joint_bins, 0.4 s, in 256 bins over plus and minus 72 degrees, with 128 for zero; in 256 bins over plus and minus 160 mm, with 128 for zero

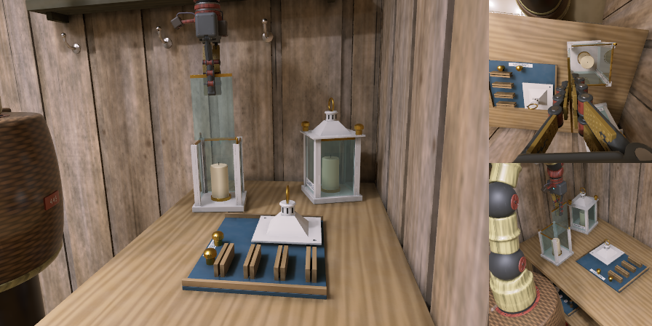R joints -22 12 26 94 0 48 26, 549 212 337, 0 0 -100, 7 100 0, 2. Torso joints 411. Base. Camera 636 -793 365, -1 97 -22, 100 0 -4

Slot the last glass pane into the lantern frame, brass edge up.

128 130 130 128 128 124 128 0 128 128 128 128
